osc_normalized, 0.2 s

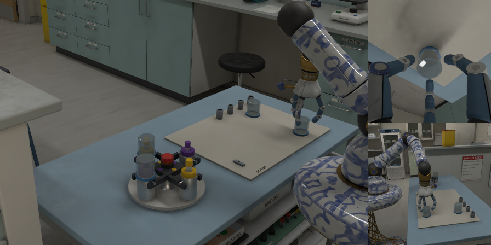R 406 -258 67, 0 0 -100, 15 -99 0, 62, tips 0 -39 146, 34 19 147, -34 20 147. Base. Camera -310 1124 764, 61 -66 -44, -72 -69 3

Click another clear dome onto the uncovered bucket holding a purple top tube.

[0.000, -0.001, -0.004, 0.000, 0.000, 0.000, 0.18, 0.000, 0.016, -0.005, -0.019, -0.012, 0.000, 0.014, -0.014, 0.000, 0.000, 0.000, 0.000]
